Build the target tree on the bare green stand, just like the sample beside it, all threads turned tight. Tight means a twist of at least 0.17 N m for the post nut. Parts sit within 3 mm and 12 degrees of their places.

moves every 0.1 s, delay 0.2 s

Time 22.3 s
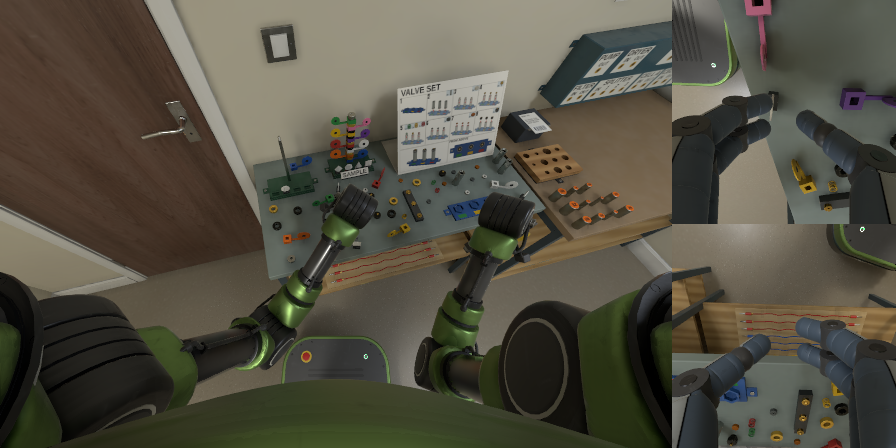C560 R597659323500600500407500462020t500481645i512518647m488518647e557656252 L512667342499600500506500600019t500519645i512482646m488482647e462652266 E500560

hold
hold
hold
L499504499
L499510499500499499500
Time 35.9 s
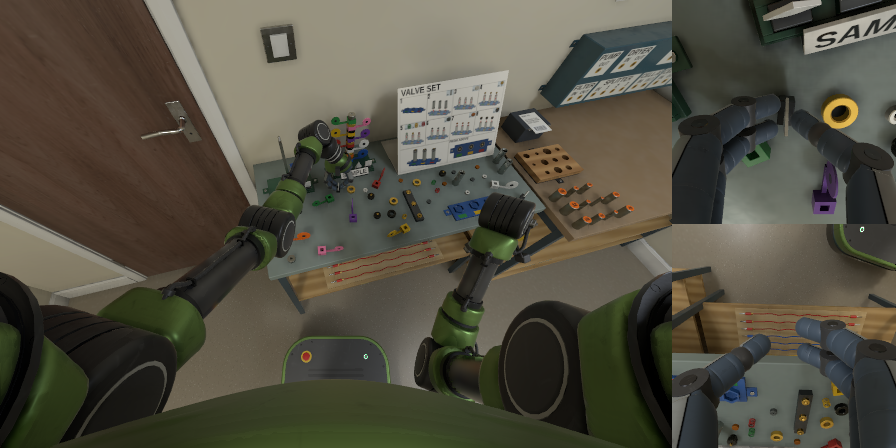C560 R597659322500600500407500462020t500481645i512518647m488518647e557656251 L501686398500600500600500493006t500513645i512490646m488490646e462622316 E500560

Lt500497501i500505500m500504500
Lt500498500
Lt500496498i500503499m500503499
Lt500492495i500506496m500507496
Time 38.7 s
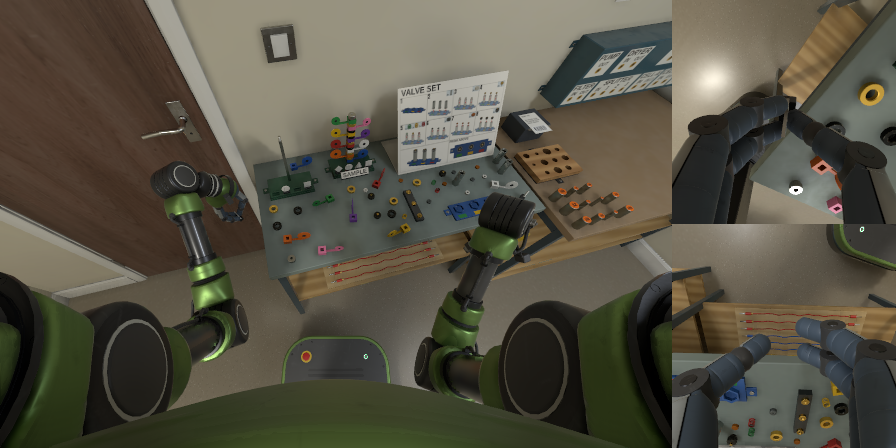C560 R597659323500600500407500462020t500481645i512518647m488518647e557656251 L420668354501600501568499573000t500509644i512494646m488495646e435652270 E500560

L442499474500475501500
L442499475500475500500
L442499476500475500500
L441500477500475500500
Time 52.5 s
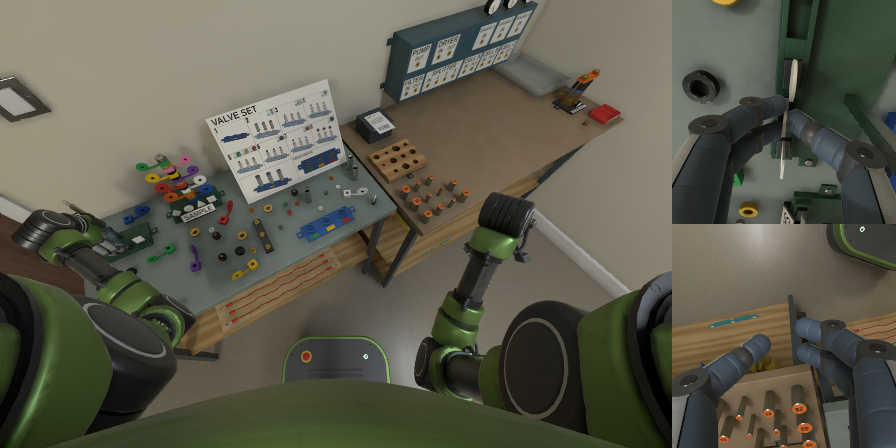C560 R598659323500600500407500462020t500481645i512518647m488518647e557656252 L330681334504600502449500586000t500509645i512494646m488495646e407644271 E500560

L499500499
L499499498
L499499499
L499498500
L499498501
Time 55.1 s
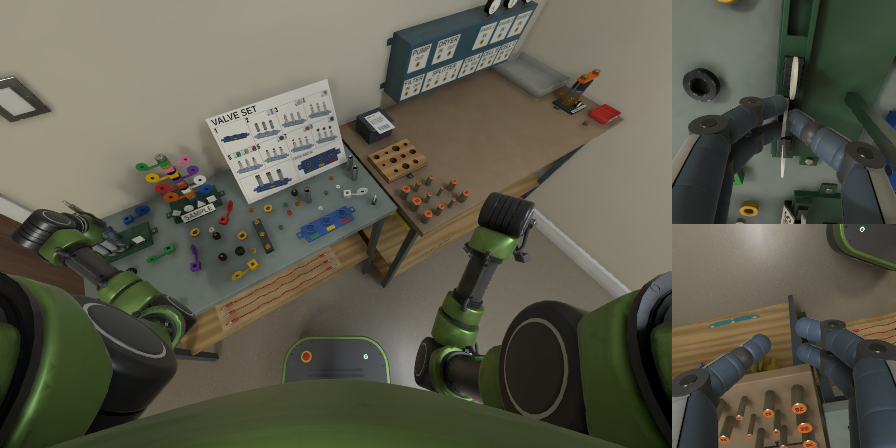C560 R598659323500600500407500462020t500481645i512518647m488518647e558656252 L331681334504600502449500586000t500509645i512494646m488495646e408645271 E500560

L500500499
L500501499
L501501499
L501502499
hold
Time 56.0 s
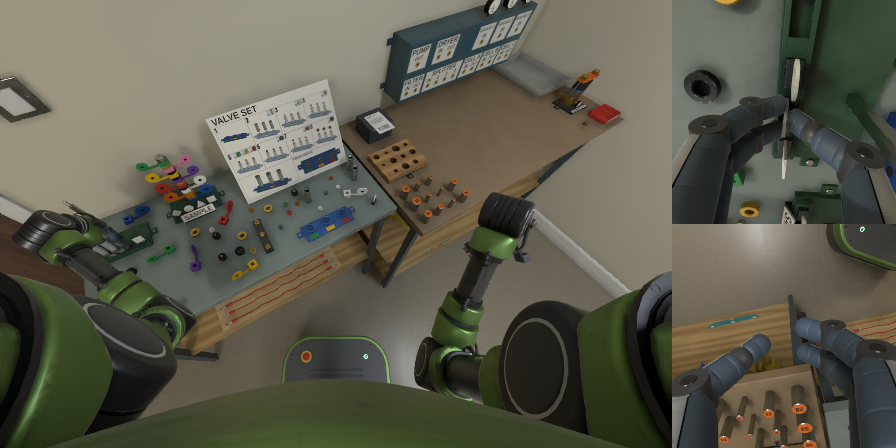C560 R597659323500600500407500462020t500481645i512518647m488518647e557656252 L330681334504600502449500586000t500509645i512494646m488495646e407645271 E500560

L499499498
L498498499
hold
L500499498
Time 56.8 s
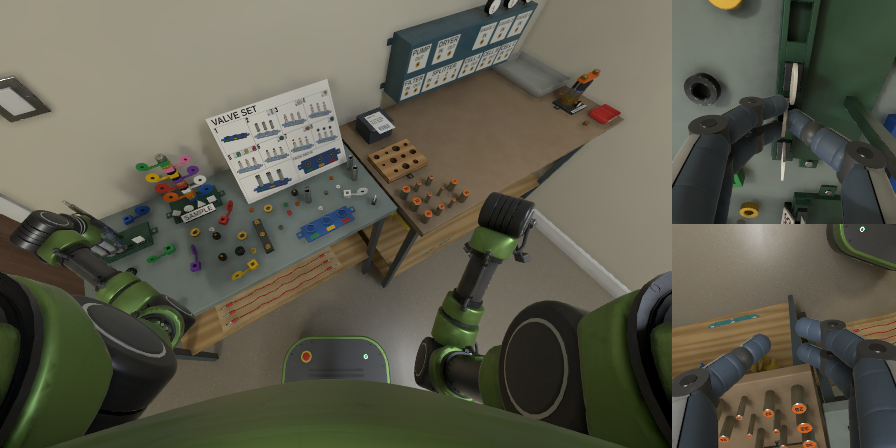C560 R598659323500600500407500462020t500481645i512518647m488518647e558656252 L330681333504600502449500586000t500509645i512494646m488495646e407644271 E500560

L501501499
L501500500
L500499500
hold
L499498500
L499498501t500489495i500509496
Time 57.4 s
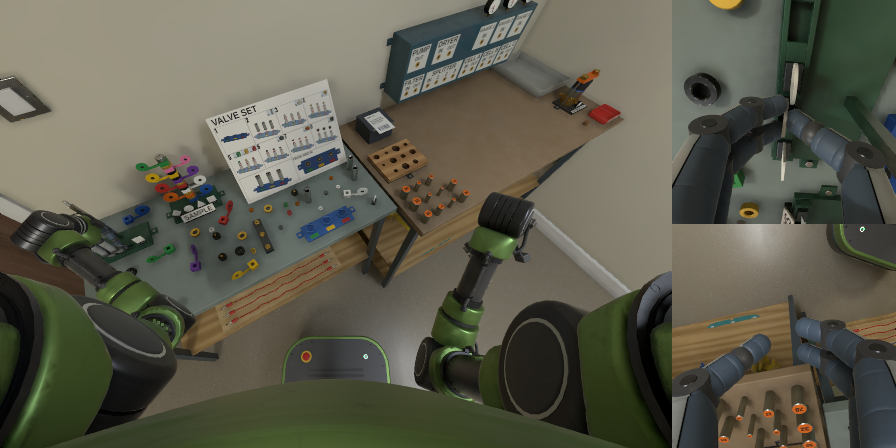C560 R598659323500600500407500462020t500481645i512518647m488518647e557656252 L330681334504600502449500586000t500509645i512494646m488495646e407644271 E500560

hold
L501499501
L501500500
L501501500
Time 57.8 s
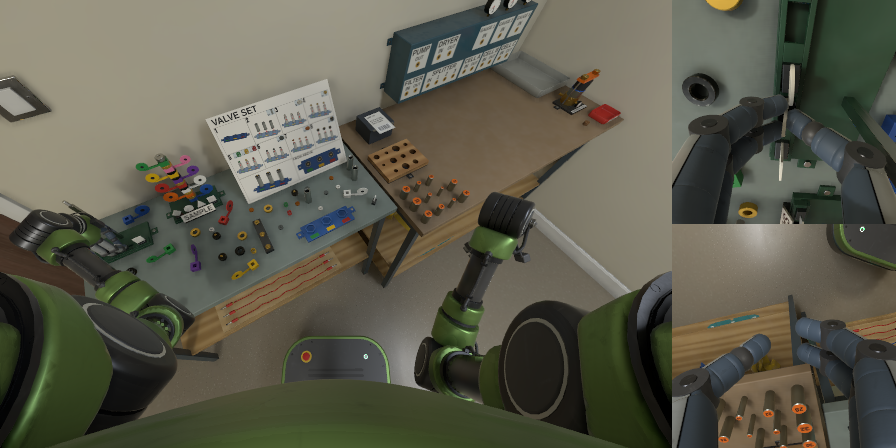C560 R598659323500600500407500462020t500481645i512518647m488518647e558656252 L329681334504600502449500586000t500509645i512494646m488495646e407644271 E500560

L501502499
hold
hold
L500500499
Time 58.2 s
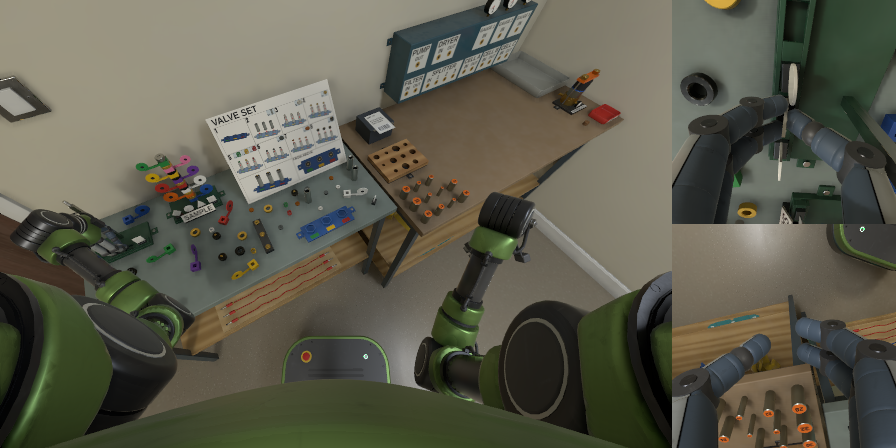C560 R598659323500600500407500462020t500481645i512518647m488518647e557656252 L329681334504600502449500586000t500509645i512494646m488495646e406644271 E500560

L501499500
hold
L501498500
L501498501
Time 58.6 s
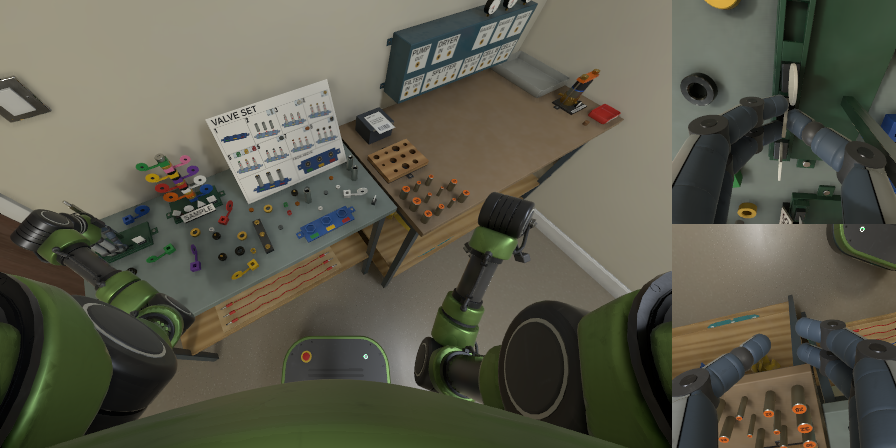C560 R597659323500600500407500462020t500481645i512518647m488518647e557656252 L329681334504600502449500586000t500509645i512494646m488495646e406644271 E500560

hold
L502497501
hold
L502498500
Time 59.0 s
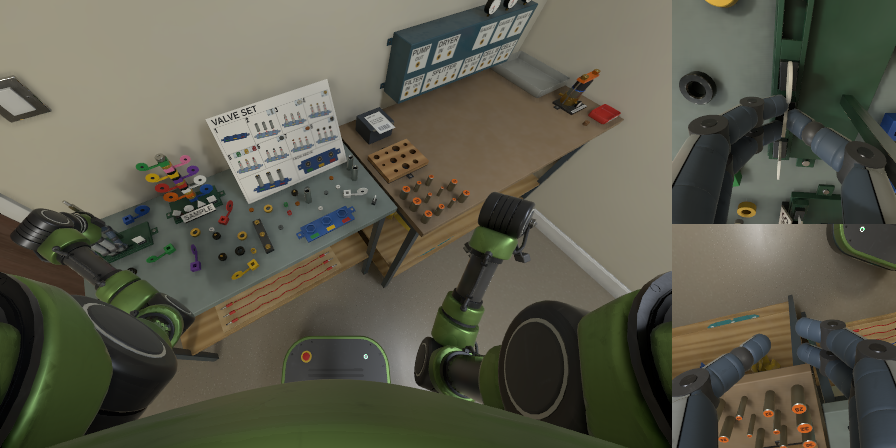C560 R598659323500600500407500462020t500481645i512518647m488518647e558656252 L330681335504600502449500586000t500509645i512494646m488495646e407644271 E500560

L502500499
hold
L501501499
L501501499
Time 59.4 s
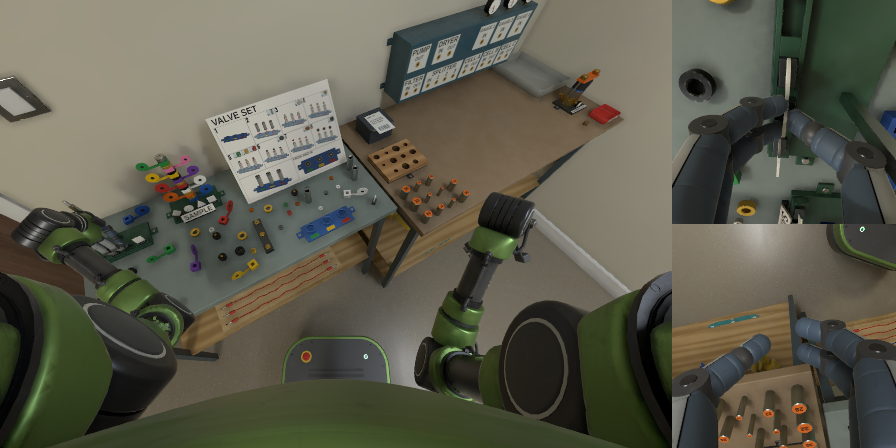C560 R598659323500600500407500462020t500481645i512518647m488518647e558656252 L330681335504600502449500586000t500509645i512494646m488495646e407644271 E500560

L501502499
hold
L500502499
L500501499
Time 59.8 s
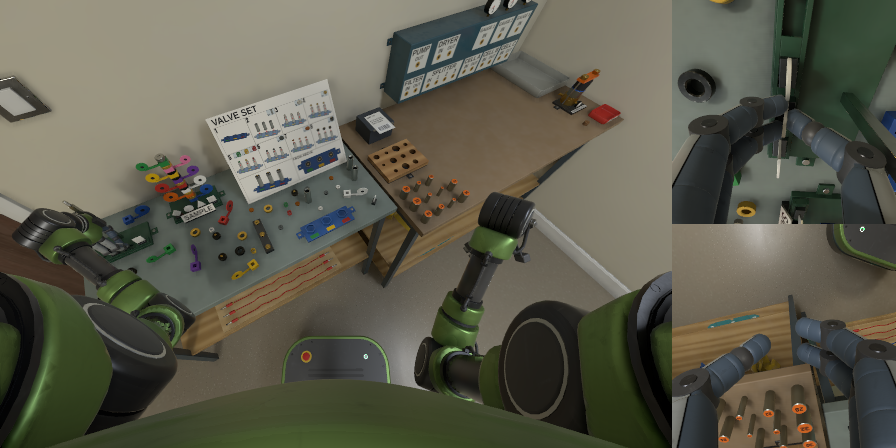C560 R598659323500600500407500462020t500481645i512518647m488518647e557656252 L330681335504600502449500586000t500509645i512494646m488495646e407644271 E500560

L502500498
L502499498
L502499499
L502498499
L502498498
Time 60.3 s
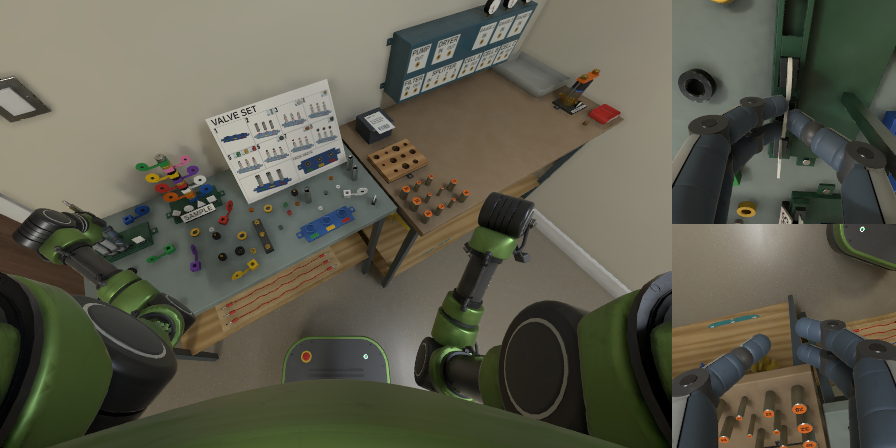C560 R598659323500600500407500462020t500481645i512518647m488518647e557656252 L330681335504600502449500586000t500509645i512494646m488495646e407644271 E500560

L503497498
L502497497
hold
L501499498
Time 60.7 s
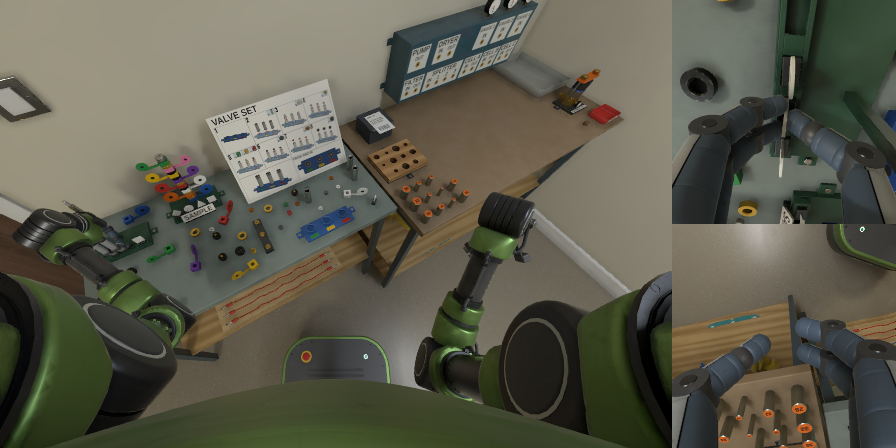C560 R598659323500600500407500462020t500481645i512518647m488518647e558656252 L331681334504600502449500586000t500509645i512494646m488495646e407644271 E500560

L501500499
hold
L501501500
L501501500
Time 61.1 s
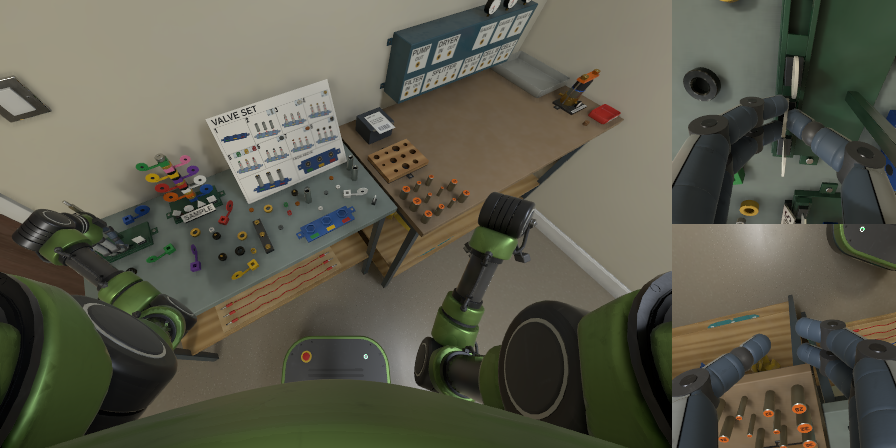C560 R598659323500600500407500462020t500481645i512518647m488518647e558656252 L331681334504600502449500586000t500509645i512494646m488495646e408645271 E500560

L501502499
L500502500
L500501500
L500500499
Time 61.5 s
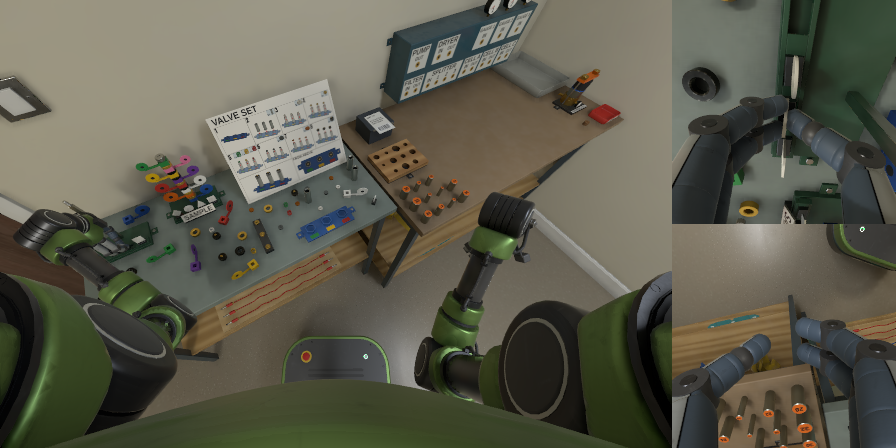C560 R598659323500600500407500462020t500481645i512518647m488518647e557656252 L331681334504600502449500586000t500509645i512494646m488495646e408645271 E500560

L500499498
hold
L500498497
L500498497
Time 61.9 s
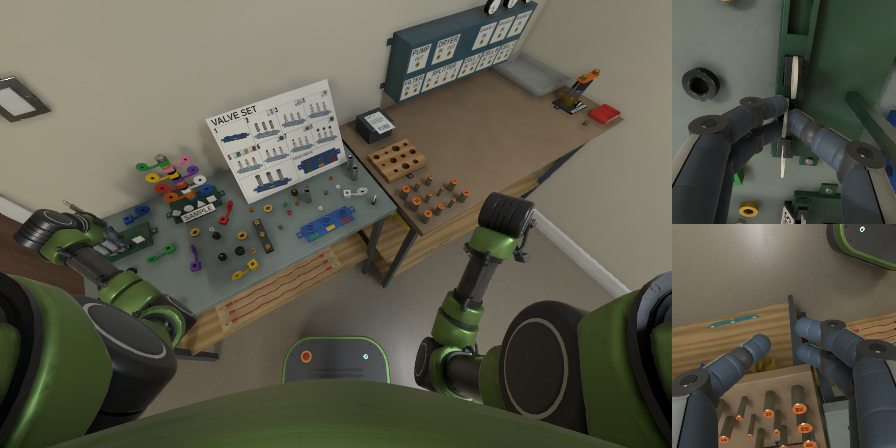C560 R598659323500600500407500462020t500481645i512518647m488518647e557656252 L331681334504600502449500586000t500509645i512494646m488495646e407645271 E500560

L499497497
L499497497
hold
L500499499
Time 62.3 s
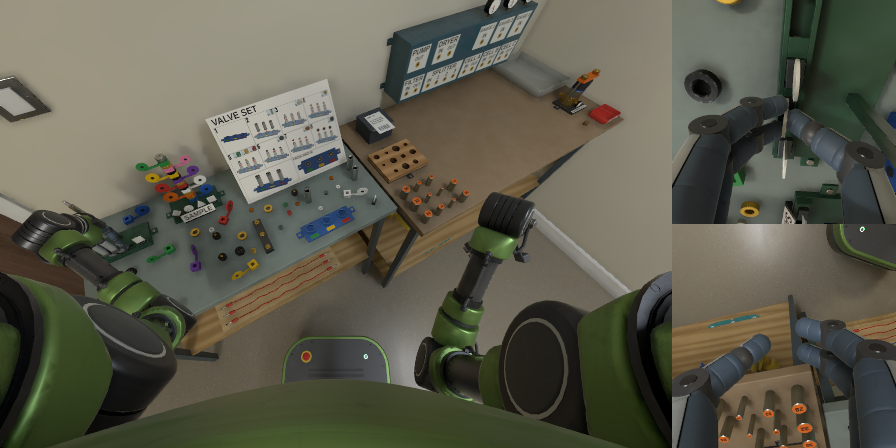C560 R598659323500600500407500462020t500481645i512518647m488518647e558656252 L331681334504600502449500586000t500509645i512494646m488495646e408645270 E500560

L500500499
L501501499
L501501499
L501501499
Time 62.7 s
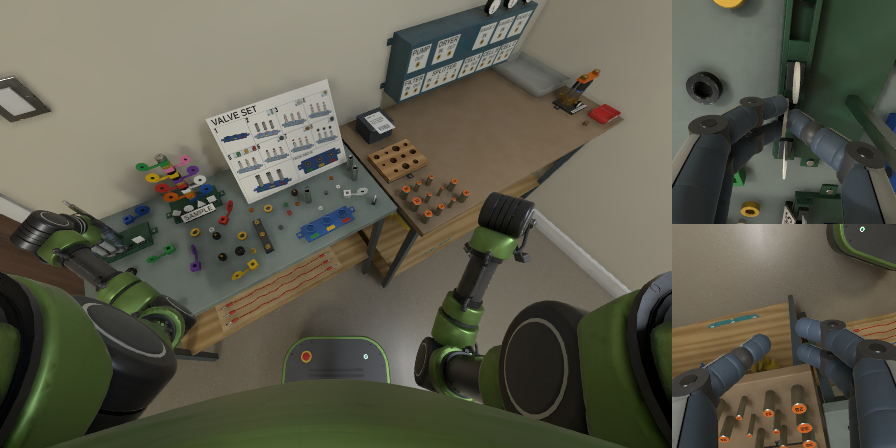C560 R598659323500600500407500462020t500481645i512518647m488518647e558656252 L330681333504600502449500586000t500509645i512494646m488495646e407645270 E500560

L501502499
L501502500
L502501500
L501500500
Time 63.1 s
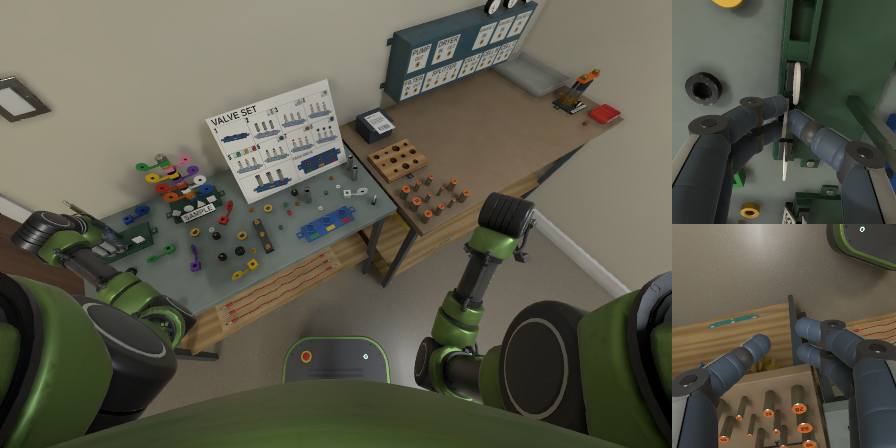C560 R597659323500600500407500462020t500481645i512518647m488518647e557656252 L330681333504600502449500586000t500509645i512494646m488495646e407645270 E500560

L500499499i500507497
hold
L499498500500500500500
L499498500
L499498500
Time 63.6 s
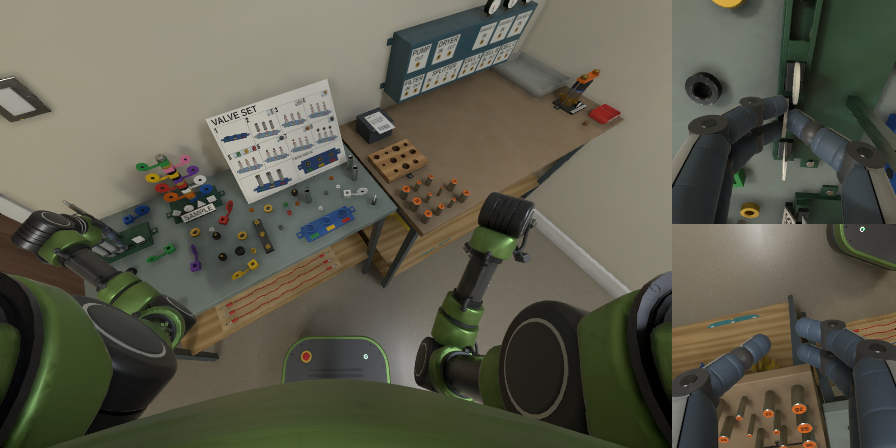C560 R598659323500600500407500462020t500481645i512518647m488518647e558656252 L330681333504600502449500586000t500509645i512494646m488495646e407645270 E500560

L498497499
L499497499
L499498499
L500500499
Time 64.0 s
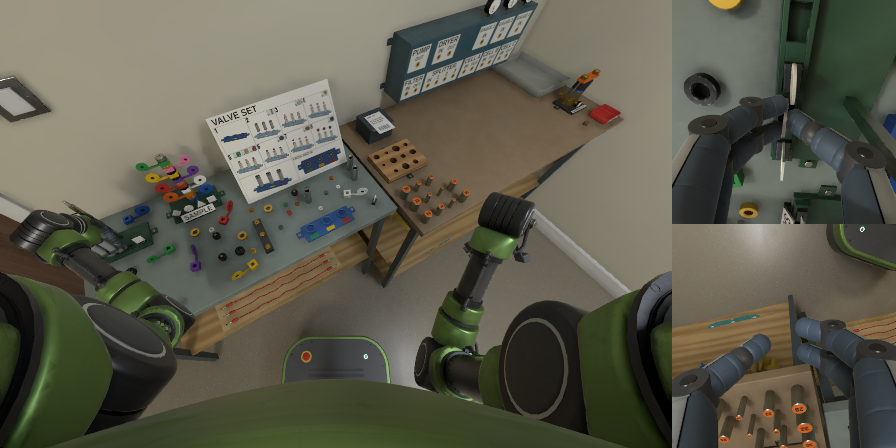C560 R598659323500600500407500462020t500481645i512518647m488518647e558656252 L330681333504600502449500586000t500509645i512494646m488495646e407644271 E500560

L501501499
L501501499
L501502499
hold
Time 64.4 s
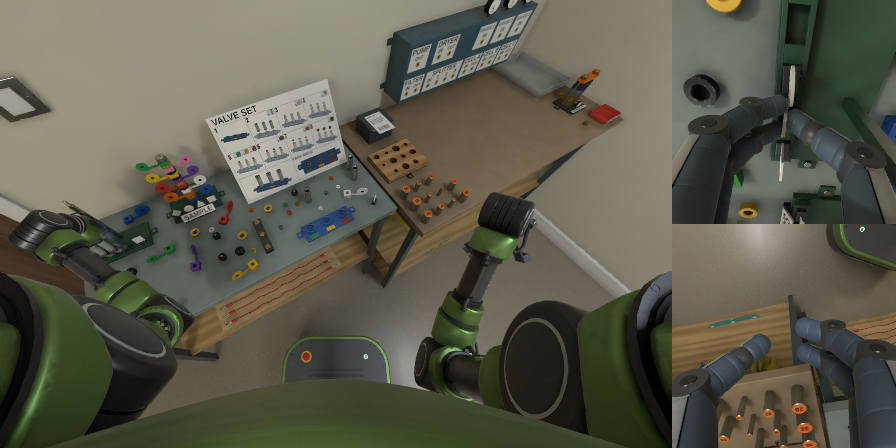C560 R598659323500600500407500462020t500481645i512518647m488518647e558656252 L329681333504600502449500586000t500509645i512494646m488495646e407644271 E500560

L501502499
hold
L501500500
L501499501
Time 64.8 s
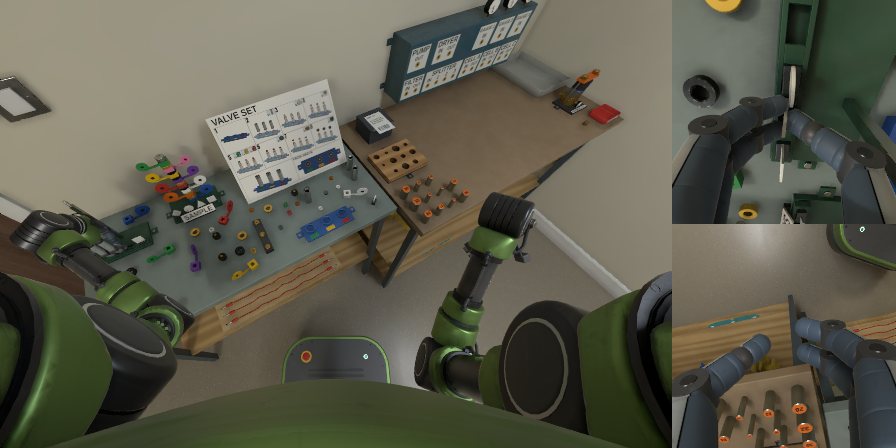C560 R597659323500600500407500462020t500481645i512518647m488518647e557656252 L329681334504600502449500586000t500509645i512494646m488495646e406644271 E500560

hold
L501498501
L501498501
hold
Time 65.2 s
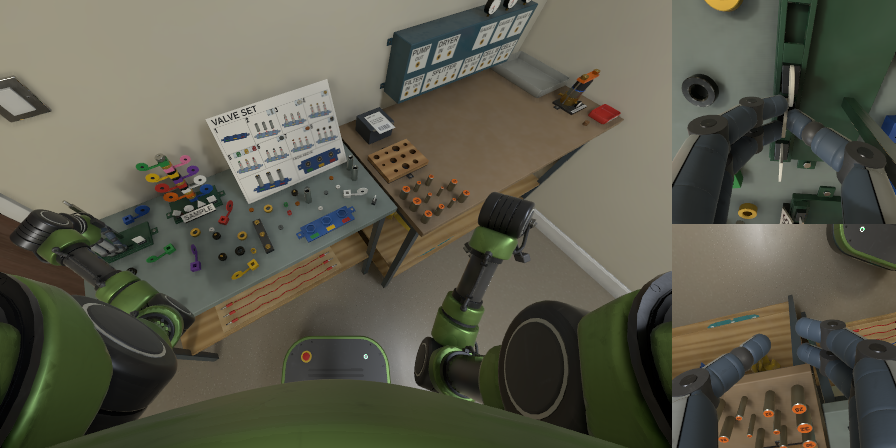C560 R598659323500600500407500462020t500481645i512518647m488518647e558656252 L329681334504600502449500586000t500509645i512494646m488495646e407644271 E500560

L501497502
hold
L501498501
L501500500
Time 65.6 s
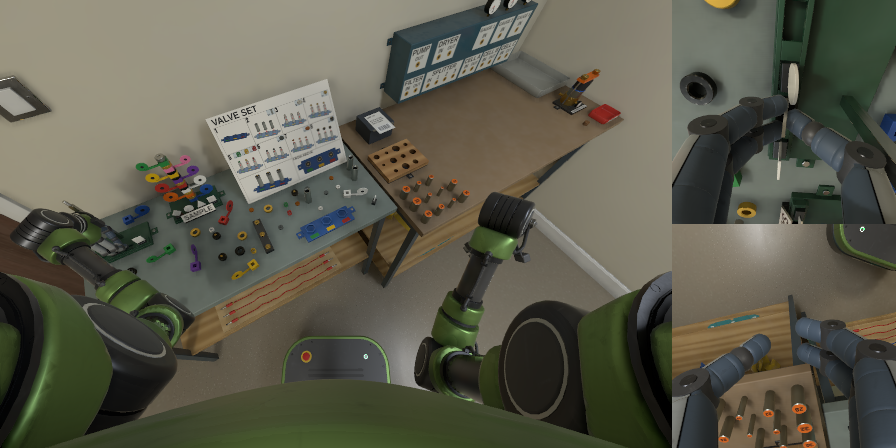C560 R598659323500600500407500462020t500481645i512518647m488518647e558656252 L330681334504600502449500586000t500509645i512494646m488495646e407644271 E500560

hold
L501501499
L500501499
L500502499
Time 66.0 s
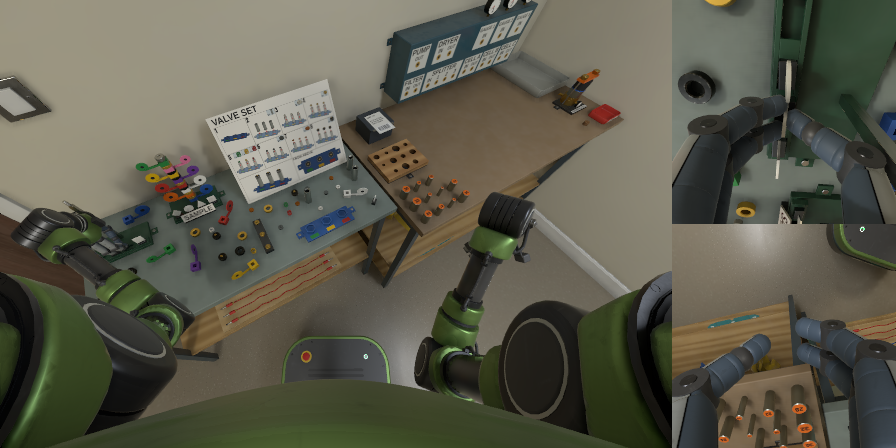C560 R598659323500600500407500462020t500481645i512518647m488518647e558656252 L330681335504600502449500586000t500509645i512494646m488495646e406644271 E500560

hold
L501501498
L501500498
L501499499
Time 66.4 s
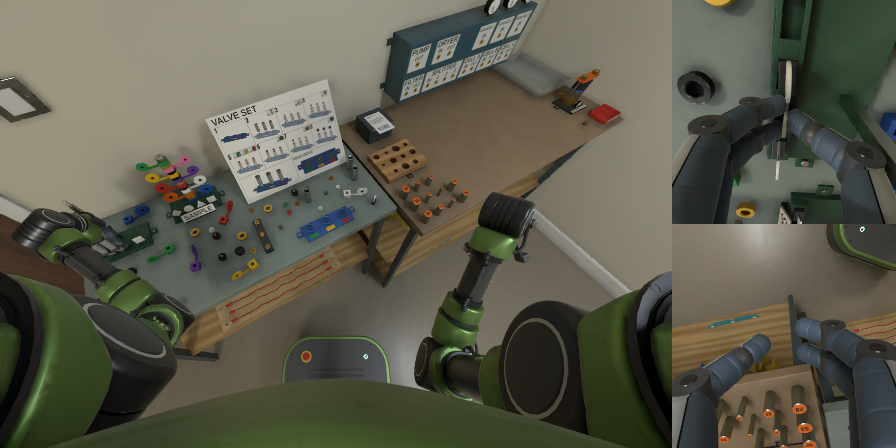C560 R597659323500600500407500462020t500481645i512518647m488518647e557656252 L329681335504600502449500586000t500509645i512494646m488495646e406644272 E500560

hold
L502498499
L503498499
L503498499
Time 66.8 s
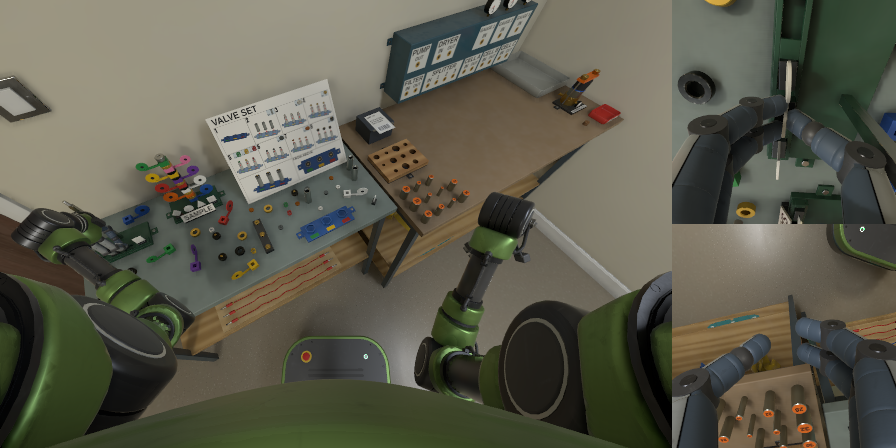C560 R598659323500600500407500462020t500481645i512518647m488518647e558656251 L330681335504600502449500586000t500509645i512494646m488495646e407644271 E500560

L503497499
L503497499
L502498499
L502500499
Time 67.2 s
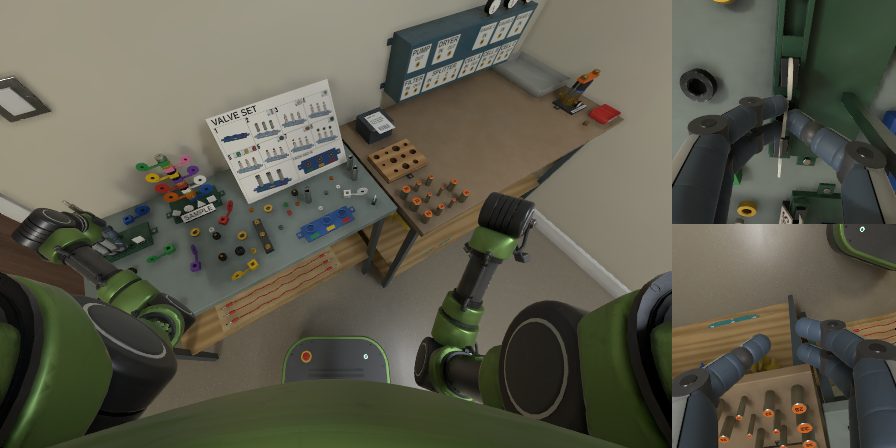C560 R598659323500600500407500462020t500481645i512518647m488518647e558656252 L330681335504600502449500586000t500509645i512494646m488495646e407644271 E500560

L501501499
hold
L501501500
hold
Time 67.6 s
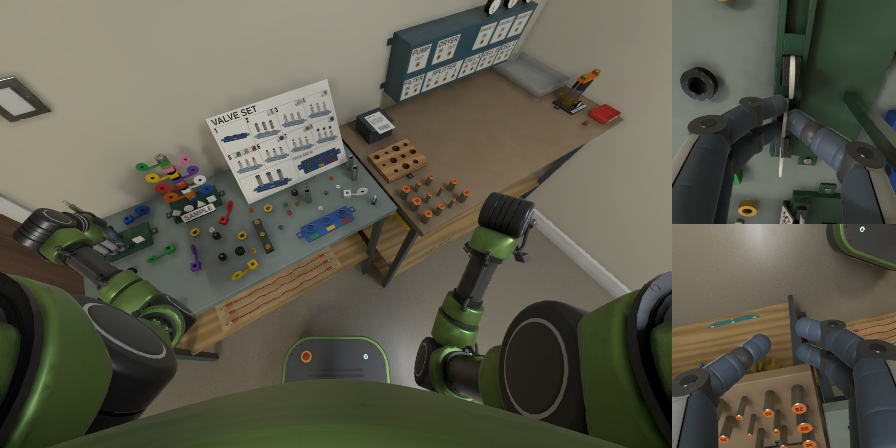C560 R598659323500600500407500462020t500481645i512518647m488518647e558656252 L331681335504600502449500586000t500509645i512494646m488495646e407644271 E500560

hold
L501499499
L500498499
L500497499
L501497500500501500500
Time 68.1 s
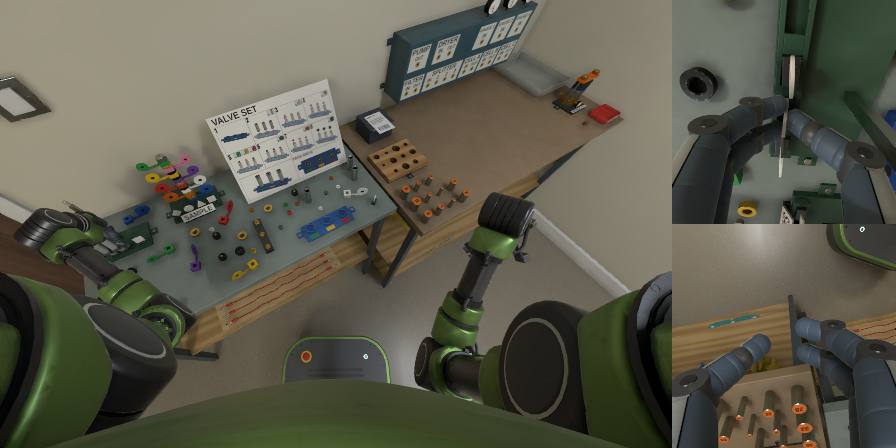C560 R598659323500600500407500462020t500481645i512518647m488518647e558656252 L331681335504600502449500586000t500509645i512494646m488495646e407644271 E500560

L503497500
L504498500499502501500
L505499500499503501500
L504500500
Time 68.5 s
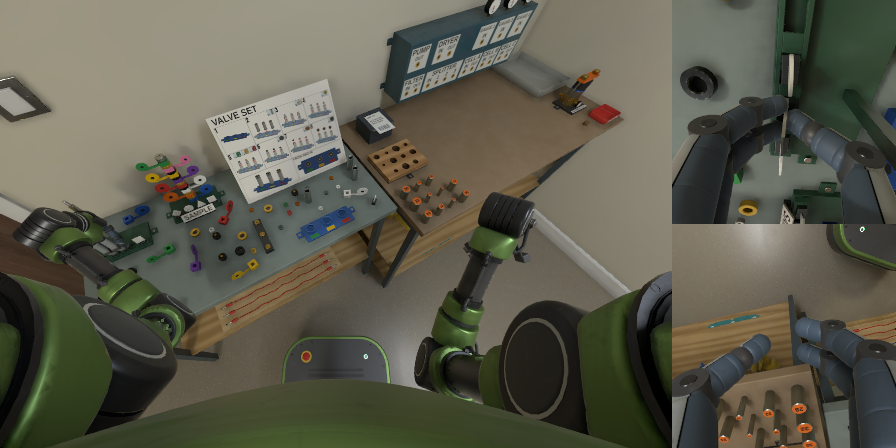C560 R598659323500600500407500462020t500481645i512518647m488518647e558656252 L331681335504600502450500587000t500509645i512494646m488495646e407644271 E500560

L503502500
L502503500
L501504500
L501505499
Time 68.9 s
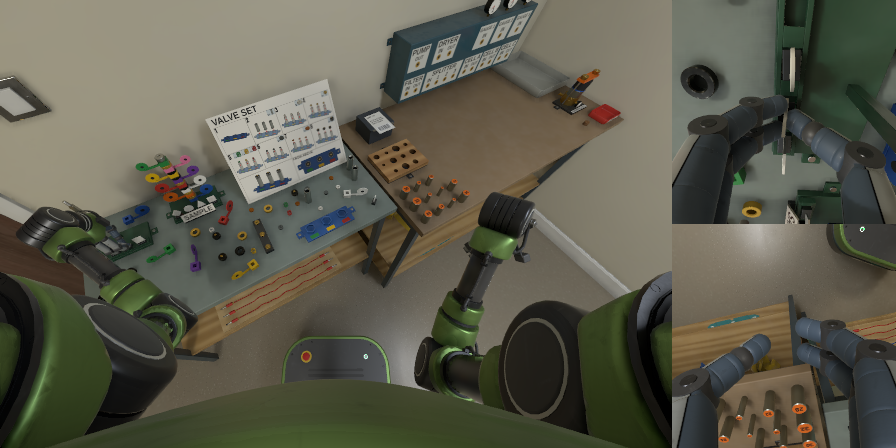C560 R598659323500600500407500462020t500481645i512518647m488518647e558656251 L332681335503600501452501588000t500509645i512494646m488495646e408645271 E500560

L501505499
L501504499
hold
hold
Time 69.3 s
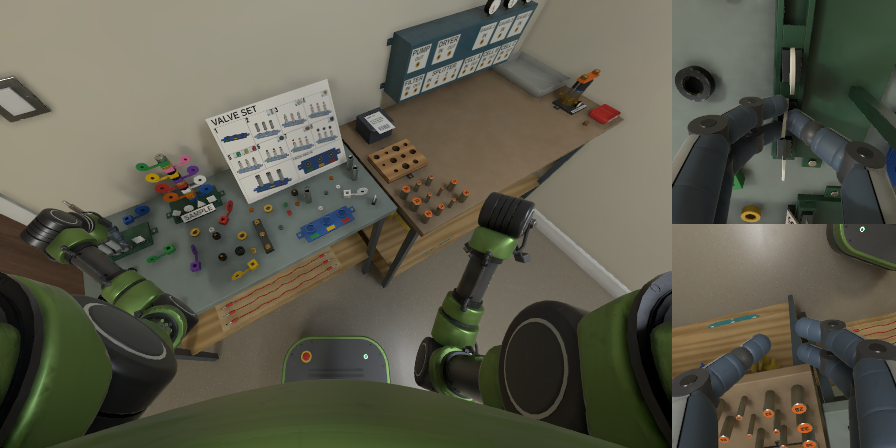C560 R598659323500600500407500462020t500481645i512518647m488518647e558656251 L332683335503600501452501588000t500509645i512494646m488495646e408645271 E500560

hold
Lt500495498i500503499m500504498
L500500499t500501500i500499500m500499500
L500499499t500502500i500498500m500498500
L500497499t500503500i500497500m500497500
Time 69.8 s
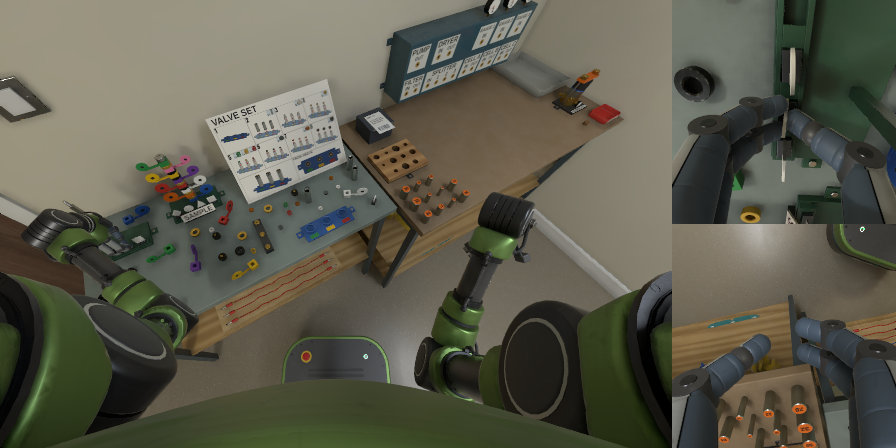C560 R597659323500600500407500462020t500481645i512518647m488518647e557656252 L332683335503600501452501588000t500509645i512494646m488495646e408645271 E500560

L501490499t500503500i500496500m500496500
L503481501t500508500i500491500m500490500
L513468506500503500500t500508500i500491500
L524460513500505500500t500505501i500493501
